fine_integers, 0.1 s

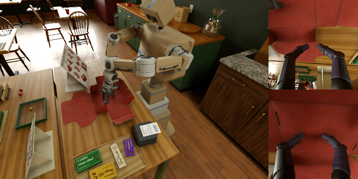R 402 -23 19, 0 0 -100, 1 100 0, 49, tips 0 -33 146, 0 32 147. L 501 130 122, 23 -12 -97, 4 99 -12, 22, tips 0 19 146, 0 -19 147. Base. Camera 624 819 825, -34 -67 -66, -90 44 2
40235,-2345,1868,100,31369,60,4898,0,-3326,14638,0,3232,14672,50084,12972,12162,379,29008,-1787,2178,0,1923,14560,0,-1915,14669,0,0,0

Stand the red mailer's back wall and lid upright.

40065,-2512,977,36,31402,6,6269,0,-3901,14772,0,3978,14897,53724,12853,9743,458,27883,-1757,2201,0,1950,14560,0,-1972,14685,11,-7,0
